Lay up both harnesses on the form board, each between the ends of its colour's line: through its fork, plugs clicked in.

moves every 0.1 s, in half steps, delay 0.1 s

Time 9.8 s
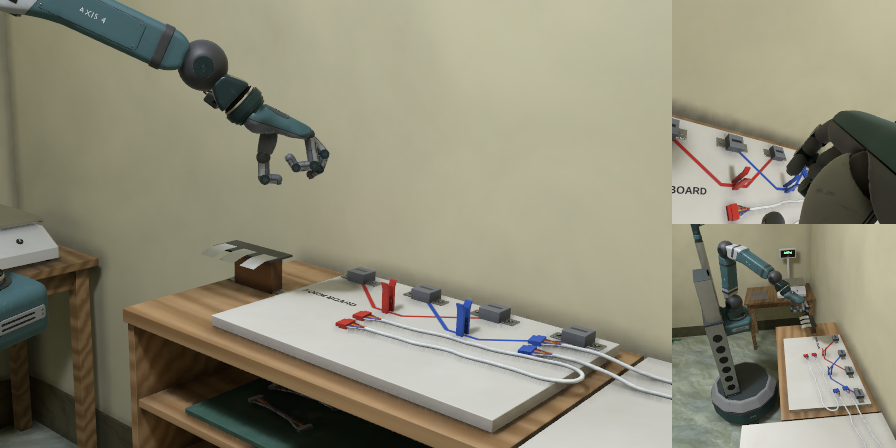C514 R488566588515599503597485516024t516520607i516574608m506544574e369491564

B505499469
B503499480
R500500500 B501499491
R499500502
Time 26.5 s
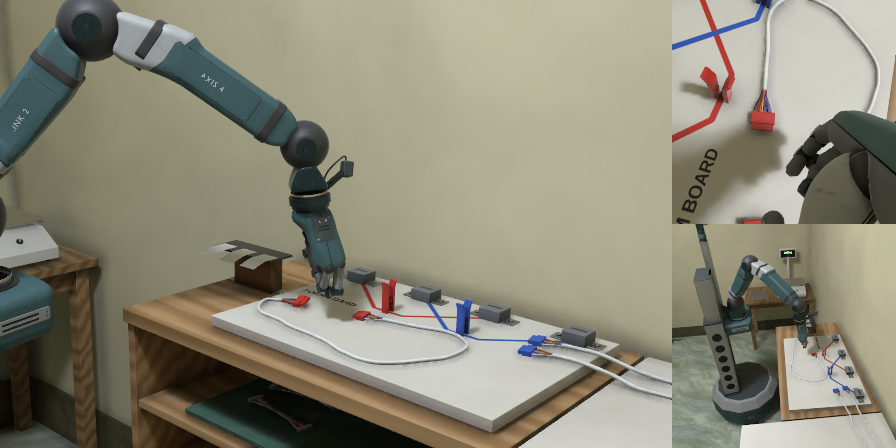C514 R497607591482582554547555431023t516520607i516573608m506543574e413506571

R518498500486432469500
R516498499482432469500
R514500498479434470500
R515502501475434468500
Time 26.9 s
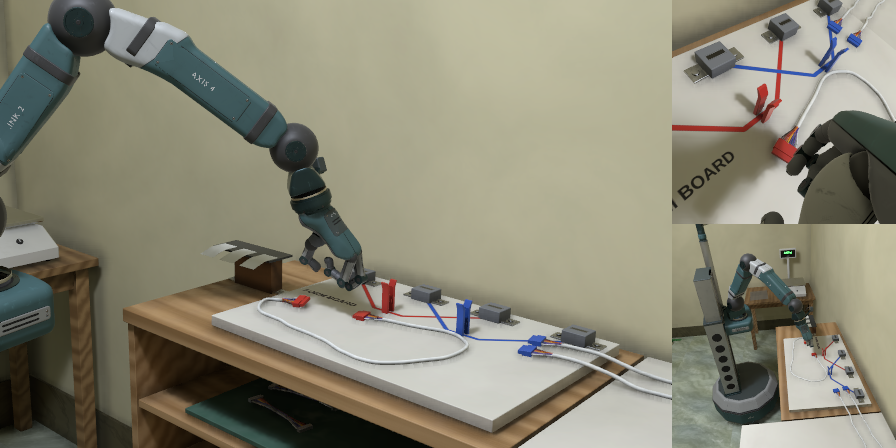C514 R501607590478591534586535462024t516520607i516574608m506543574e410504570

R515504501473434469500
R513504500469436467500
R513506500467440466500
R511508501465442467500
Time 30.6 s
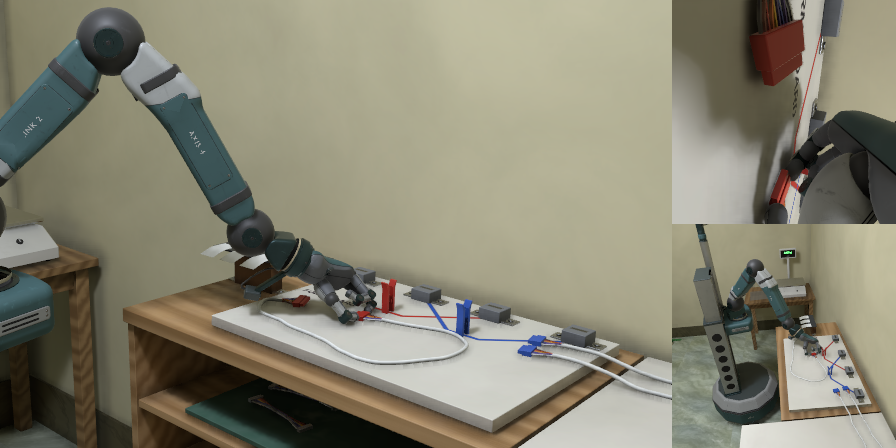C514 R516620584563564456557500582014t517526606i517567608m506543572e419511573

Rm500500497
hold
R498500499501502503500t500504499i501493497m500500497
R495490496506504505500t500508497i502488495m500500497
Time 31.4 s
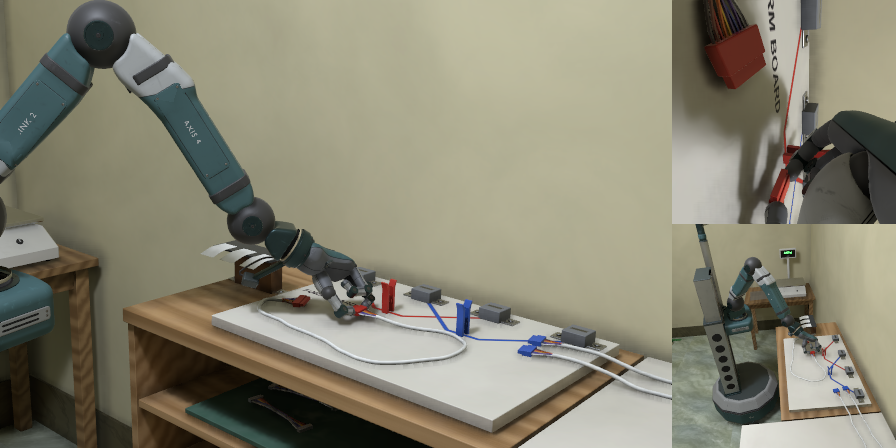C514 R514617582554573458565496576013t517527606i518566608m507544565e415508572

R490482484547546532500
R496490489545548531500
R500496491543550530500
R501498489542552529500
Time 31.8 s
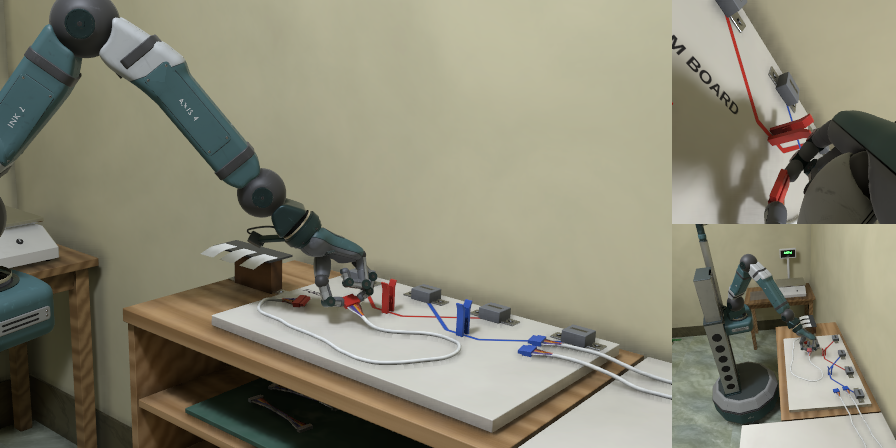C514 R510614580523594475588491547013t517527606i517566609m507545563e411505569

R500498491540554528500
R500500491536556526500
R498502490536558526500
R498502490534560526500
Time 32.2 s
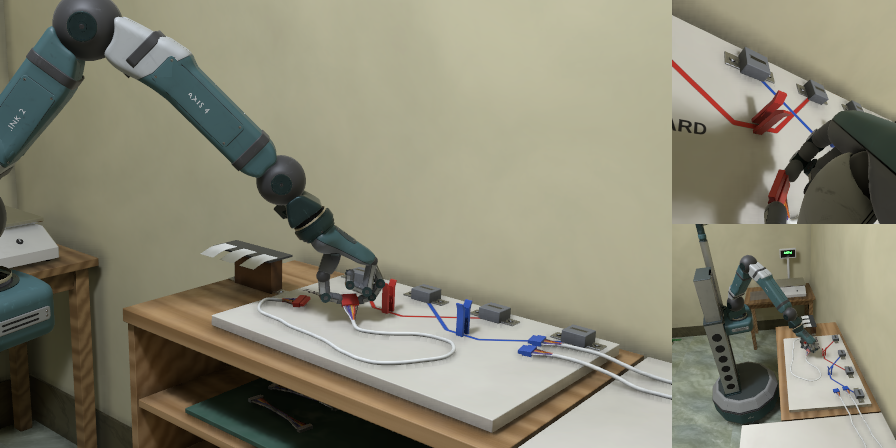C514 R509614579498600500600502507013t517527606i517566609m507545563e413506568

R498500490530560526500
R497502492528560525500
R495502491525562526500
R495502491524564525500
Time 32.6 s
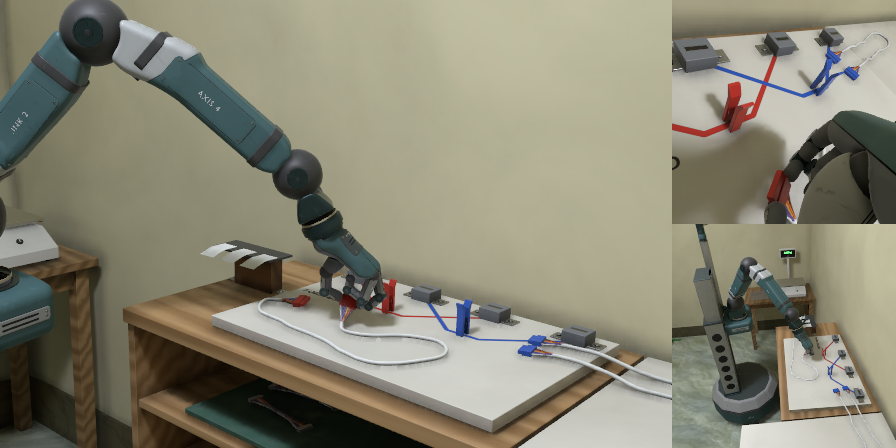C514 R508614578485595528591524467013t517527606i517566609m507545563e416508567

R497504492521564526500
R499504493519564525500
R501504494515566525500
R502504496513566524500t499505498i502491495
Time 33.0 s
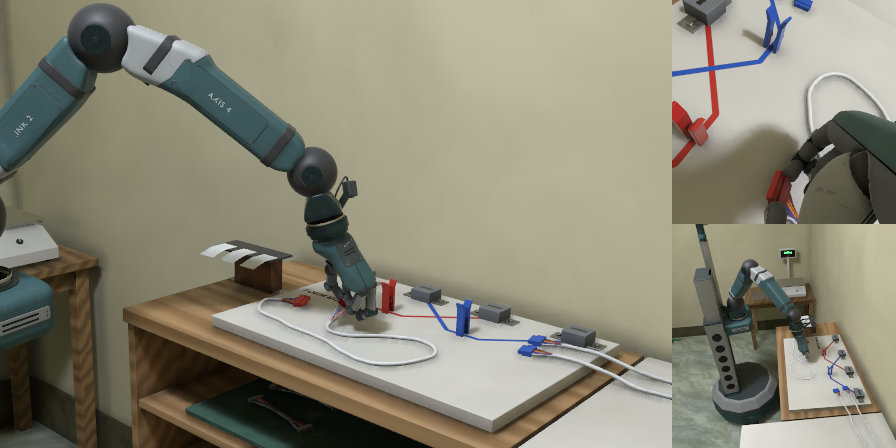C514 R508614578486587547565544438013t517527606i517566609m507545563e419510566

R502506496510566525500
R504506497506566525500t499506498i502490495
R505504498504566524500t500508497i502489494
R507506499499566524500t500510496i502487493
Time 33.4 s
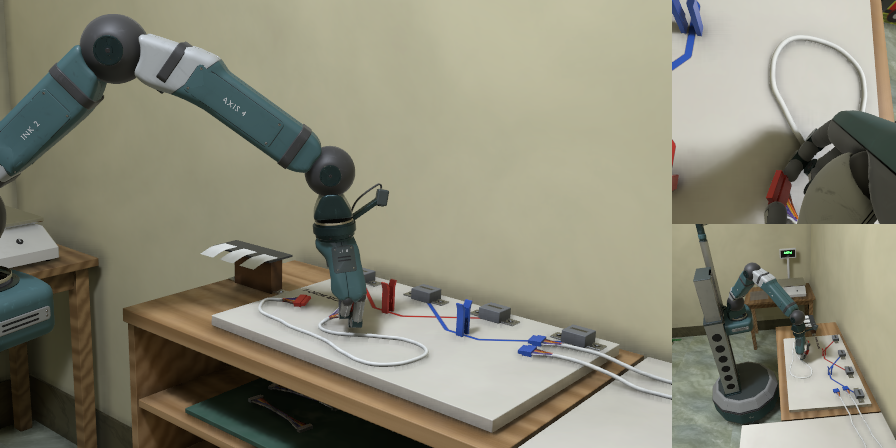C514 R509615577499580560514560421013t517527606i518566608m507545563e423514566

R509506500497566525500t500511496i503486493
R513506502494566526500t500512495i503485492
R513504502490564524500
R514506502486564524500t501514494i502484492
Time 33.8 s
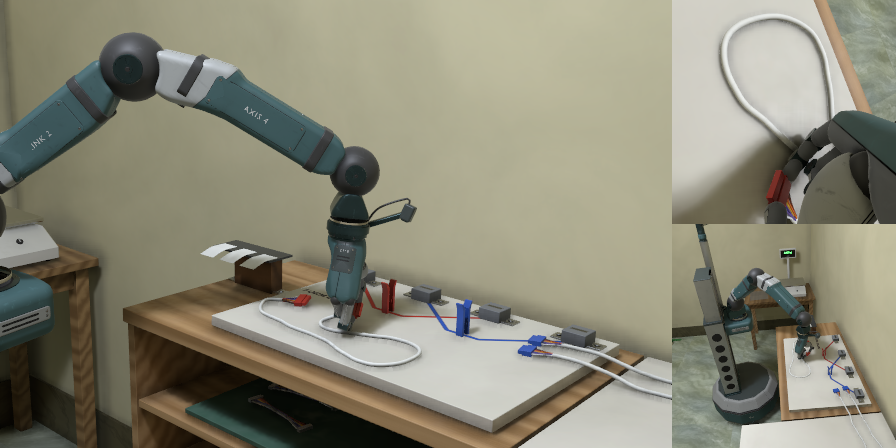C514 R511616577513582555464556426013t517527606i518566608m507545563e430521567

R514506502484564523500
R516506503481560522500
R518506504478558523500
R523512502480548519500
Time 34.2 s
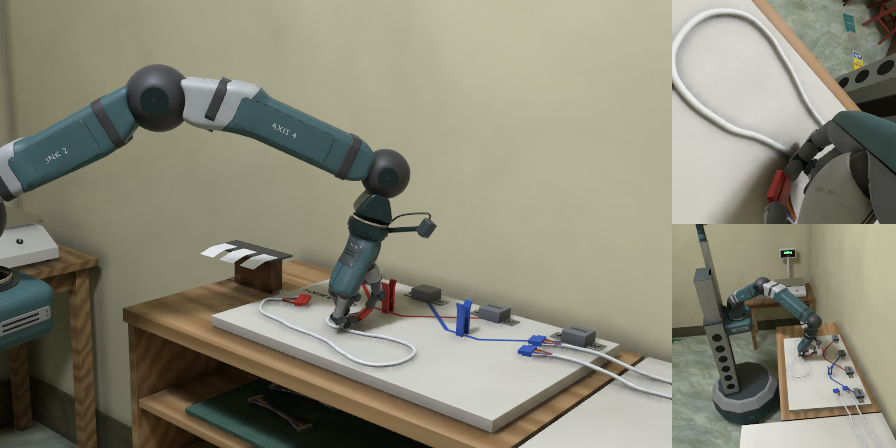C514 R515617577520591537424539447013t517527606i517566609m507545563e438533569

R529516501482538514500
R519512498490522506500t501510496i502489494m500500502
Rt500501499i500499498m500499507
R501502498500500500500t499494501i499507499m500499507
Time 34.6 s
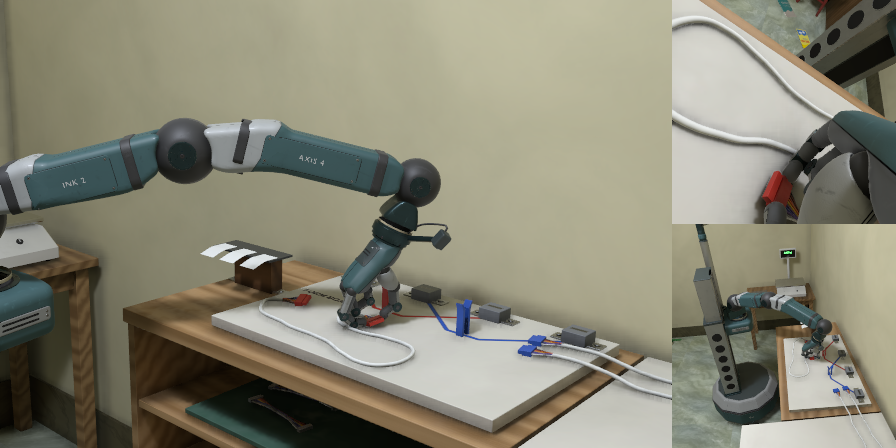C514 R519620577518596520409524467013t517527607i517565608m507545563e446551571

Rt499493501i499508499m500500506
Rt499493501i499508500m500500506
Rt499498499
R500500500t500500499
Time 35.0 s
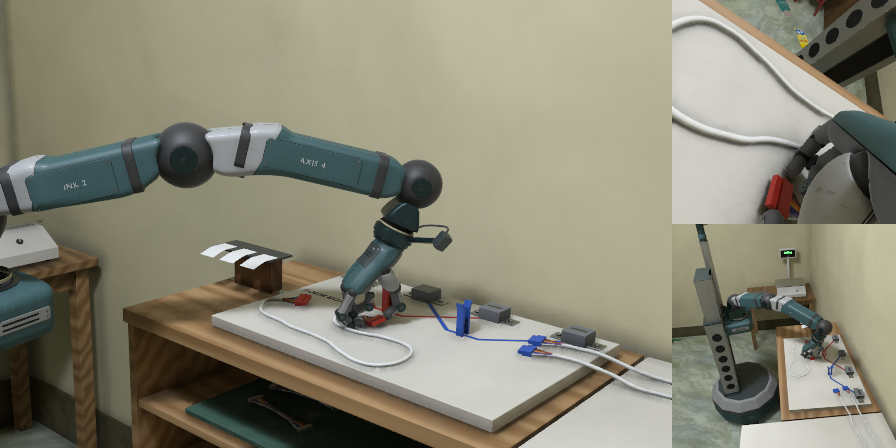C514 R519620576518596520408524468021t517521608i517571607m507544571e446552571

hold
hold
Ri500501501
R500490500
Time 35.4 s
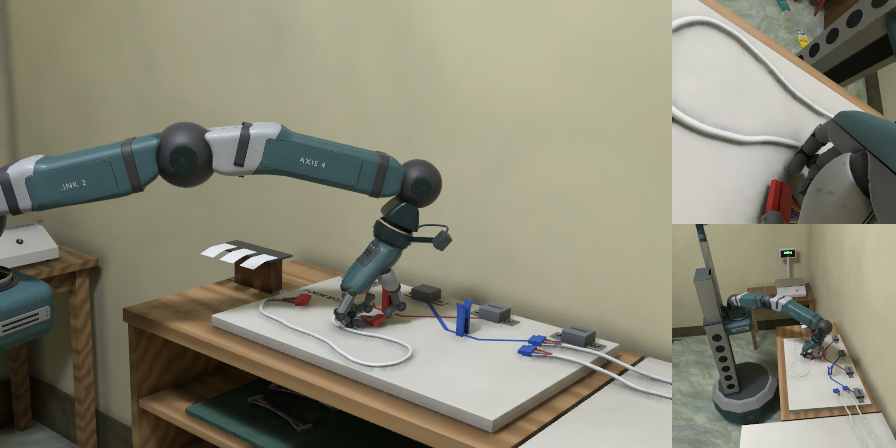C514 R519620576518596520409524467023t517520607i516574607m506544574e446552571

R500468500
R498454499504494497500t500499500
R494458499511480492500
R491472500518464486500
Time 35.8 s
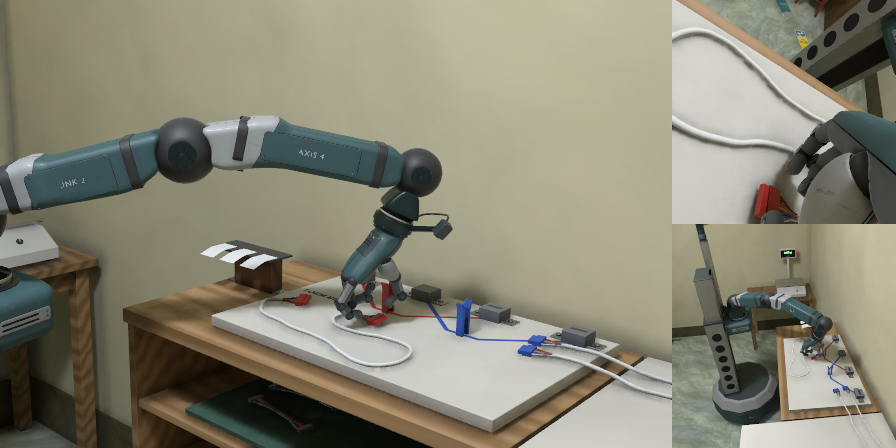C514 R519615577518596521409525466024t517520607i516575608m506544574e445549571

R488484503522448482500
R486490502522436477500i500499500
R486490502520434476500
R485490504517432475500
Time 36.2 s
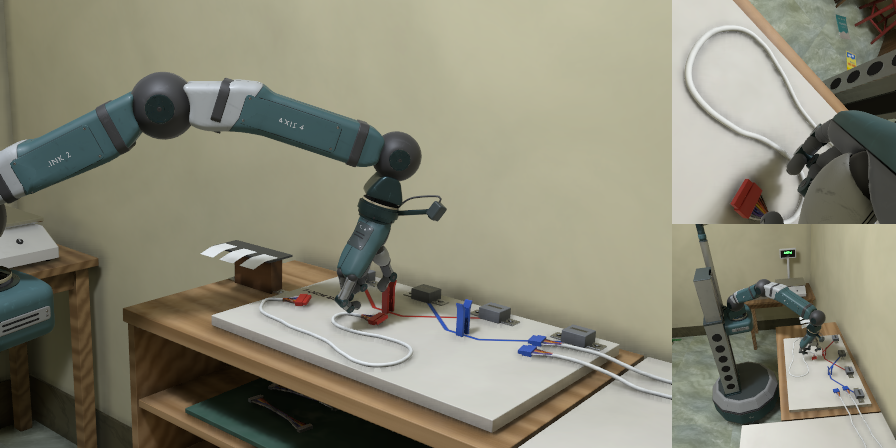C514 R517611578519590539426539445025t517520607i516575608m506544574e437532569

R486492506514430476500
R488492506510428476500
R490492506506428474500
R490492506503428475500
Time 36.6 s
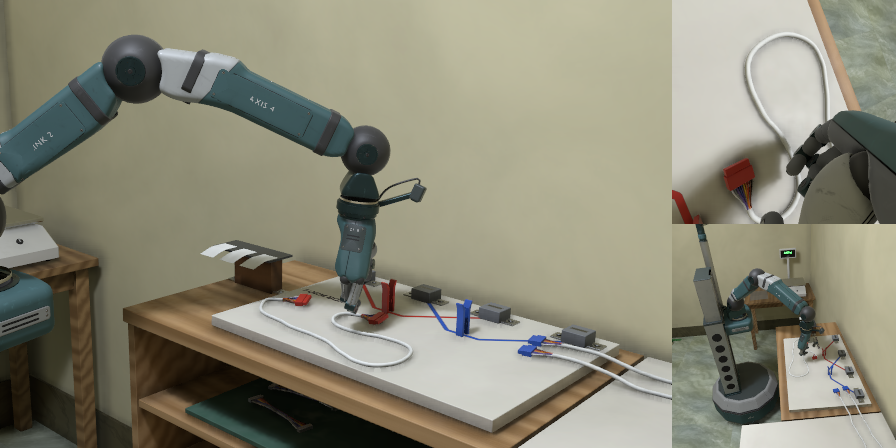C514 R514608579508581558477558422024t517520607i517574608m506544574e429520568

R490492506499428475500
R492494507497430474500
R492494507493430474500
R493494510489428472500t499501499i500498499
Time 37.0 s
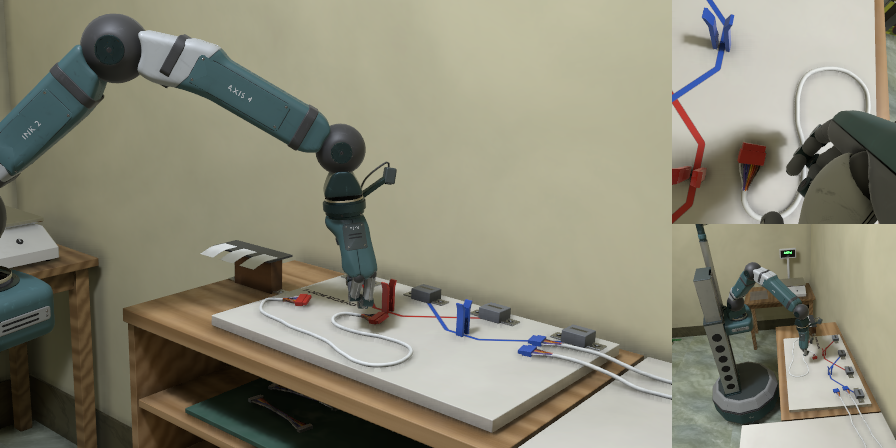C514 R511607581493581559524559423024t517520607i517574608m506544574e422513567

R493496510486428473500t500505499i501494498m500500498
R493496510482428473500t500501500i500498500m500500499
R495498511480430473500t501506499i501494499m500500498
R495500511475430473500t500500501i499502501m500500501
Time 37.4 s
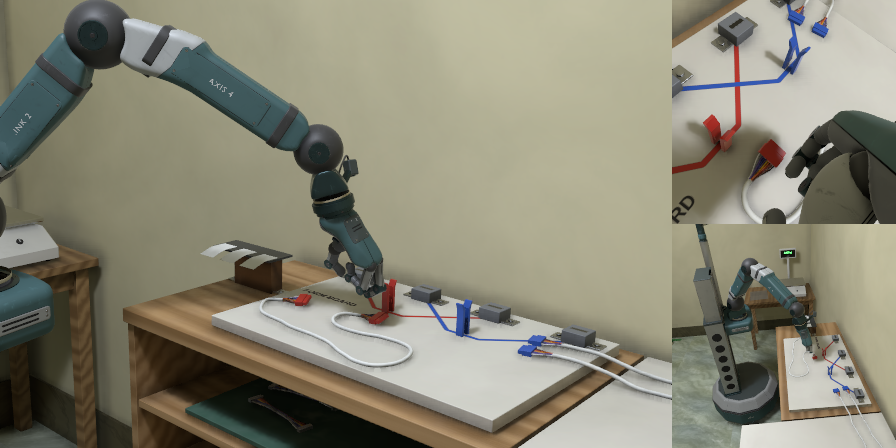C514 R509606582481589541576540449019t517522606i517570607m507544573e416508567

R495500511474432472500i500502501
R495500511470432470500
R495502511467434471500t500499500
R497504512466436470500
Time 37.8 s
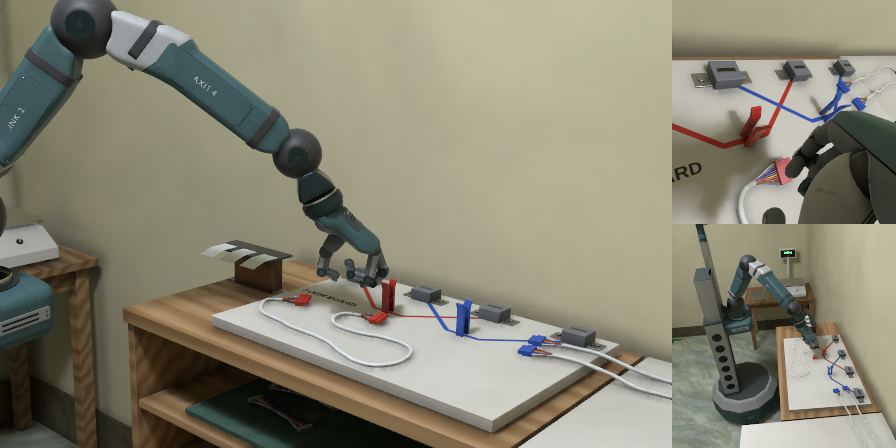C514 R508606583487598513598514490020t517523607i517571608m507544574e411505568

R497506512464438469500
R495506511459440469500
R493508510458442468500
R493510510456444467500
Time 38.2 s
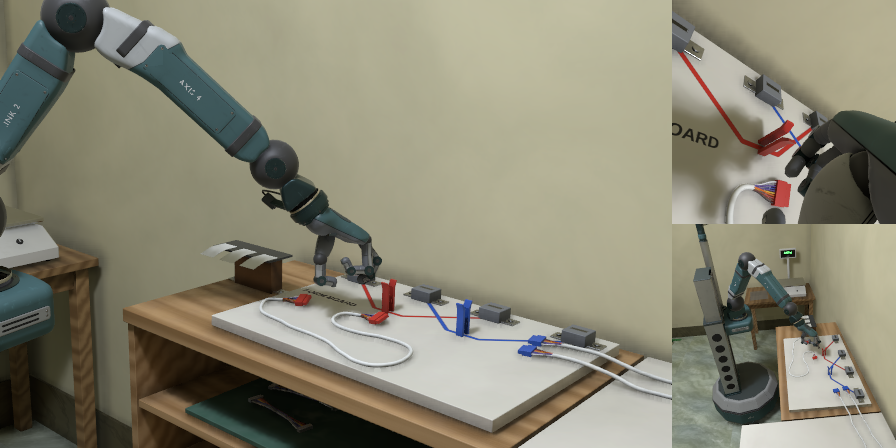C514 R508607584510598484594496535020t517522607i517571608m506544574e408503570

R494510508454446467500
R494510508452450466500
R492512507450452465500
R493510505457462470500
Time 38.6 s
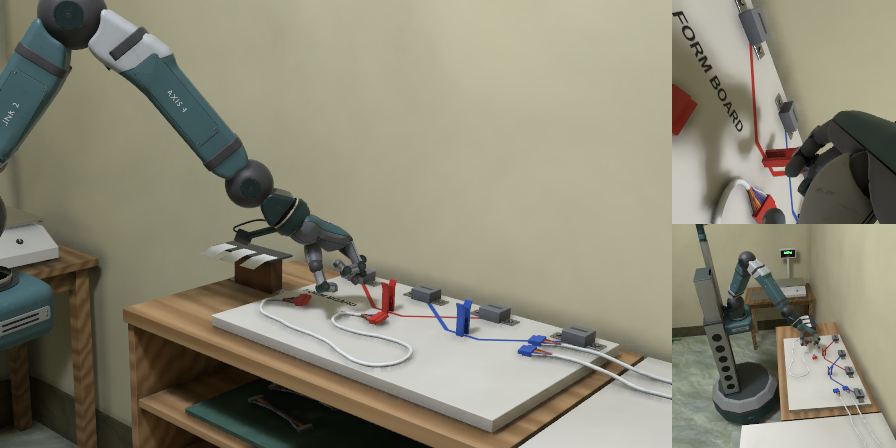C514 R508609585544582463571493570020t517522607i517571608m506544574e407502571

R497504501477482484500
hold
R500500500500500500500
hold
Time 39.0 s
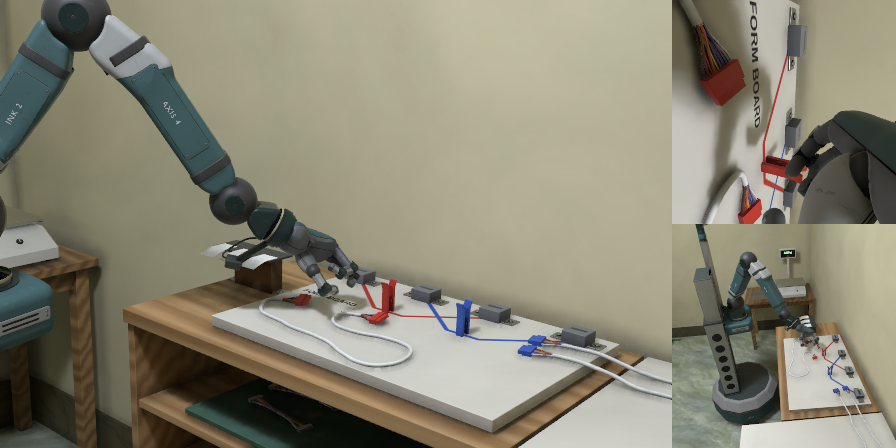C514 R508609585561567458557500582020t517522607i517571608m506544574e408503572

R504500495506506505500t499496500i499504500
R517500484518518518500
R526500475525528527500t500497500
R527500471527534531500
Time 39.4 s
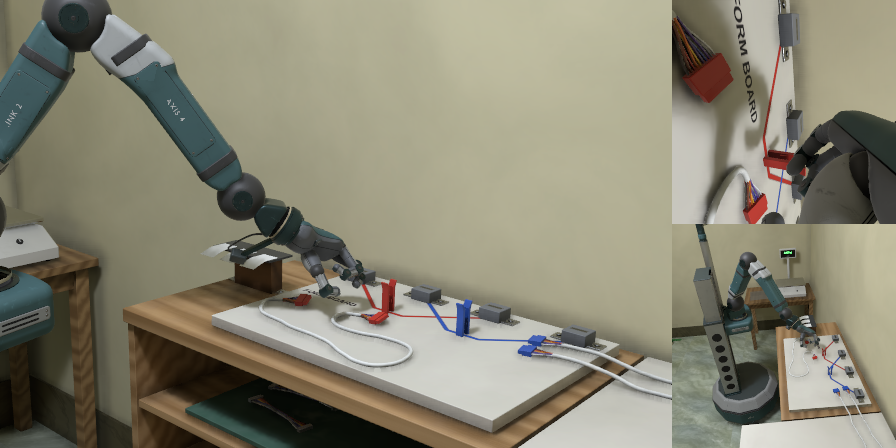C514 R510610583552575458564498577025t516519607i516575608m506544574e408503572

R530500475528536529500
R532504480528536525500
R535510488529536523500
R537512493531538519500
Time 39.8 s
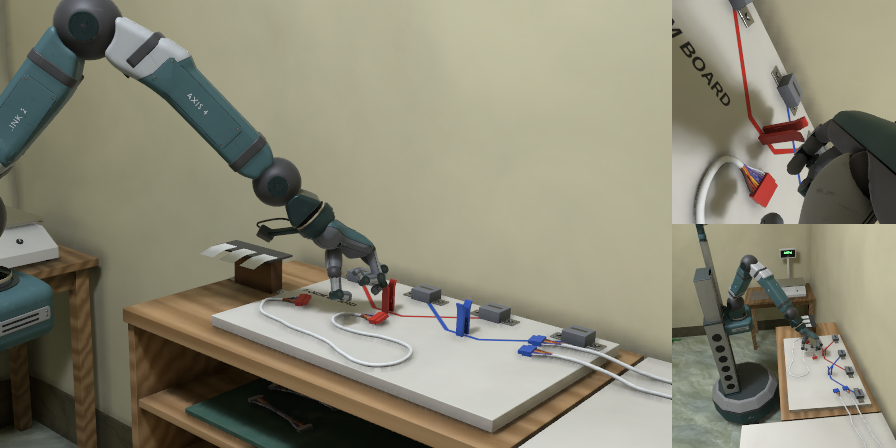C514 R516611579524591466582499557026t517519607i516575608m506544574e412506570

R530510497524532514500
R514506498512516508500
hold
hold
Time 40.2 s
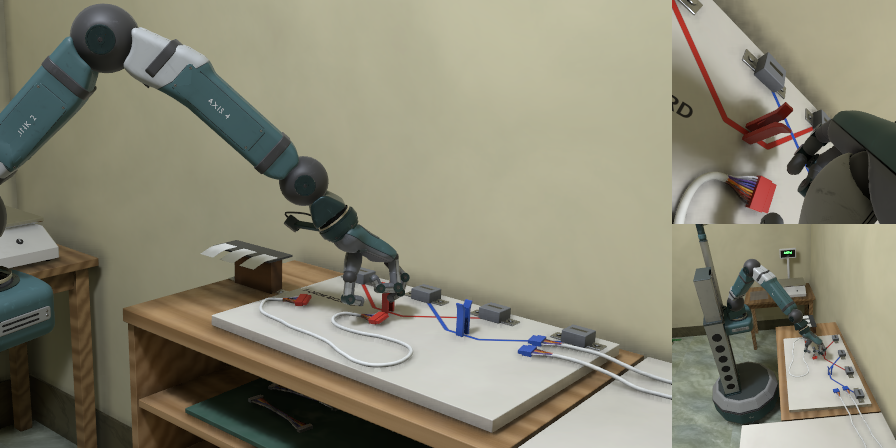C514 R520613578510597476591501541026t517519607i516575608m506544574e418510569

hold
R501510503499498484500i500499500
R501518503499494470500
R499522502497494470500
R499524502497494474500
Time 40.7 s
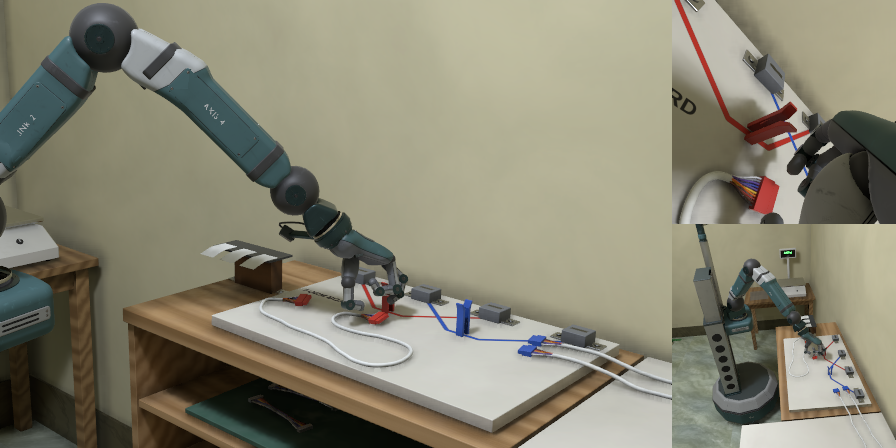C514 R521615579521595476590491543025t517519607i516575608m506544574e418510569

R499526502
R500522500500500496500
R500512500
hold
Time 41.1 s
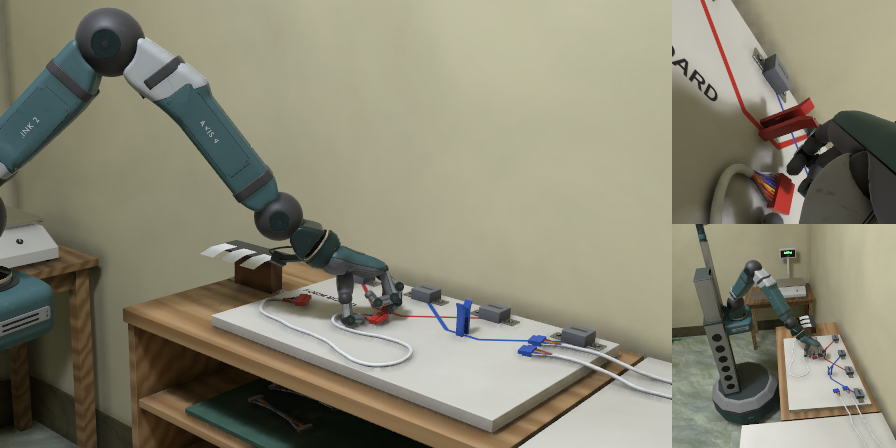C514 R521620579532591476587481545025t516519607i516574608m506544574e420512570

Rt501504500i501495500
hold
Ri501495500
Ri501495500
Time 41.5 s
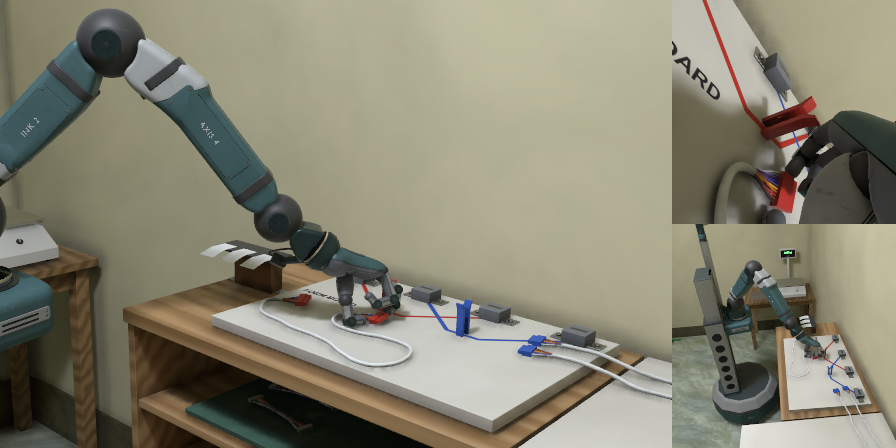C514 R521620579532591476587481545021t516521606i517571608m506544574e420512570

Ri500495500
Rt500503501i500495500
Rt501504501i500497500
Rt501500500i500499499
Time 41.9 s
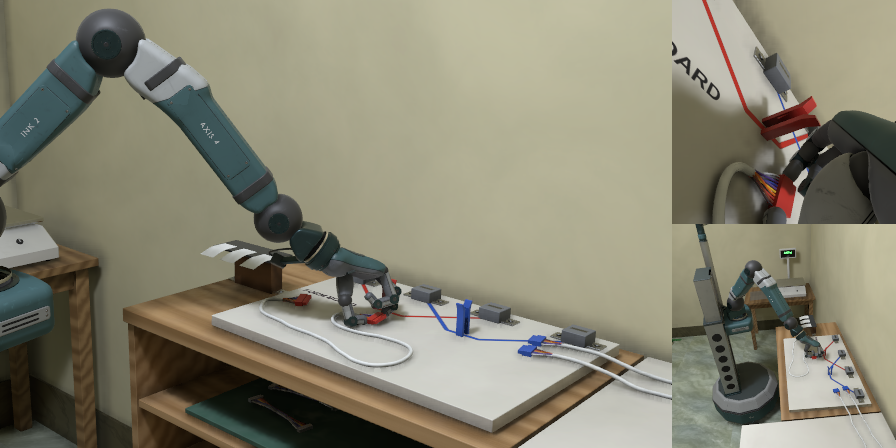C514 R521620579532591476587481545016t516523606i517566608m507544574e420512570

Rt501502499i501496498m500500498
Rt501503498i501495497m500500497
Rt501503499m500500497
Rt500503500i501494498m500500497
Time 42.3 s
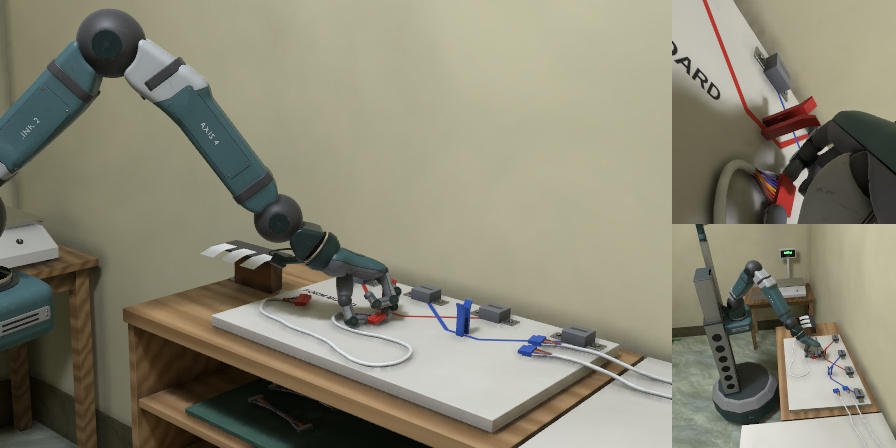C514 R521620579532591476587481545015t517525606i517566608m507544572e420512570

Rm500500497
Rm500500497
hold
R504502497497498501500t500502499m500500497
R512502493485490513500
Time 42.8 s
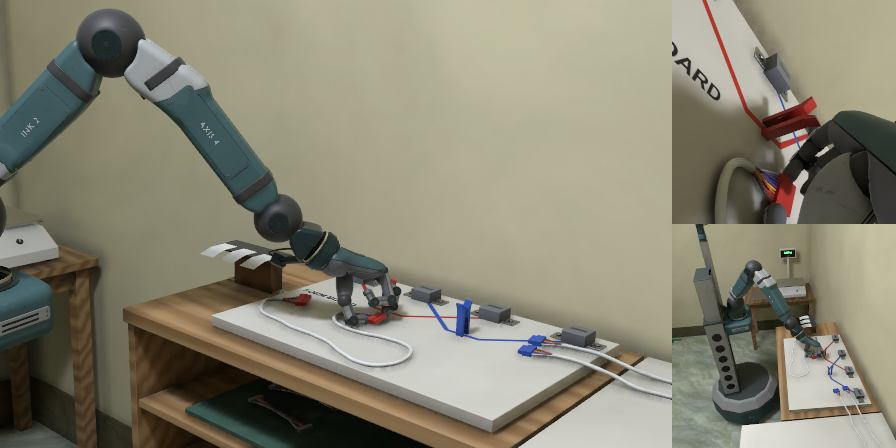C514 R521620579532591476587481545014t517526606i517566609m507544568e420512570

R523502484473480523500m500500497
R527502480469474514500
R527502480470472494500m500501498
R522504482470472479500
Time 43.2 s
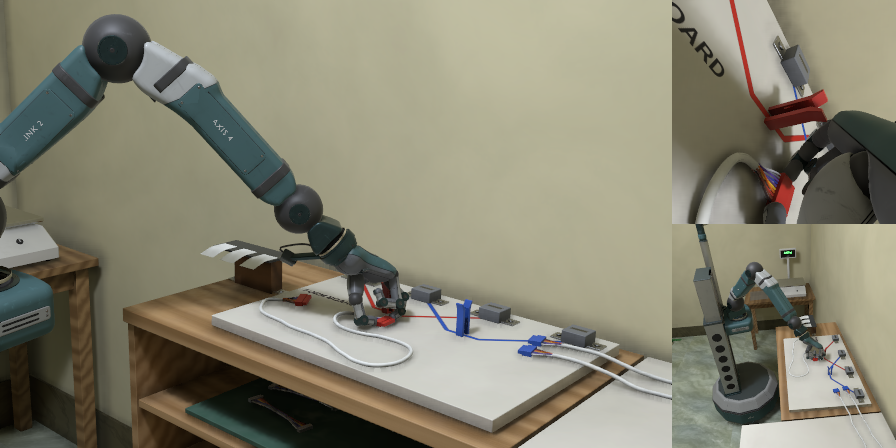C514 R524621577526591467584496555014t518526606i517566609m507544565e423514569

R516504485468472474500
R508506493474478476500
R501510498480484481500
hold
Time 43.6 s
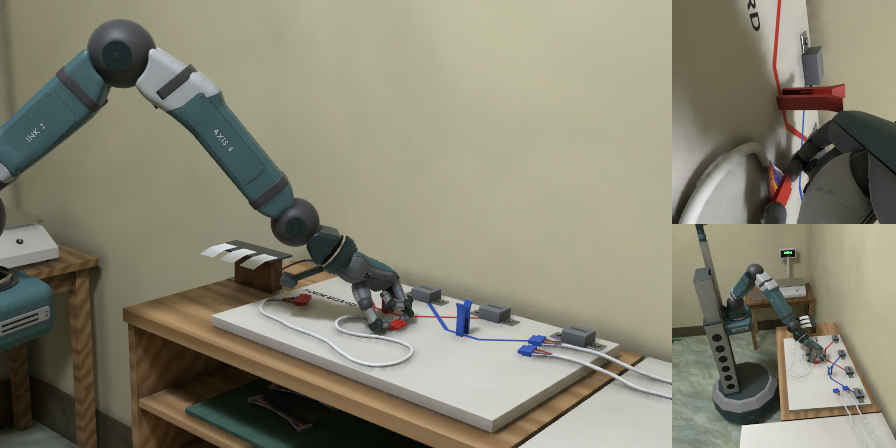C514 R529620573547576455570499571014t518527606i517566609m507545564e425516569

R499508493493496497500
hold
hold
hold
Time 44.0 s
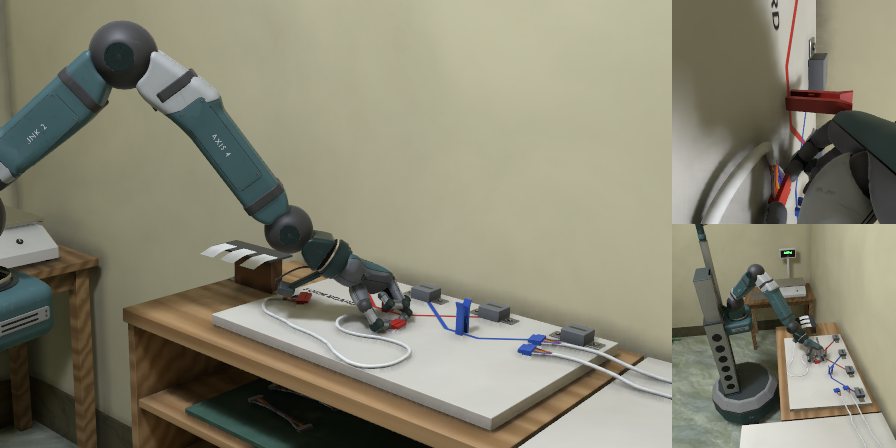C514 R529620574553571454567499574014t517527606i517566609m507545564e425516570

R500506487
hold
hold
R501498489
